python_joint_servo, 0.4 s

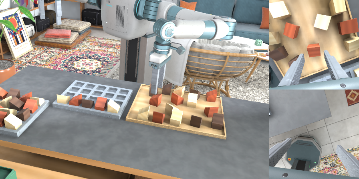R joints 107 29 -80 108 -69 102 -97, 514 -93 257, 0 0 -100, 0 -100 0, 128. L joints 99 87 -94 111 92 -94 127, 450 558 87, 0 0 -100, 98 22 0, 56. Torso joints 619. Base. Camera 1329 1114 620, -70 -54 -47, -64 77 7
right.servo_j([1.876, 0.499, -1.402, 1.893, -1.211, 1.775, -1.687])
right.gripper.move(0.128)
left.servo_j([1.729, 1.513, -1.644, 1.937, 1.609, -1.641, 2.214])
left.gripper.move(0.056)
torso.move(0.619)
base.move(0.000, 0.000, 0.000)

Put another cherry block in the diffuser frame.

left.servo_j([1.659, 1.516, -1.681, 1.936, 1.568, -1.544, 2.201])
base.move(0.000, 0.000, -0.001)
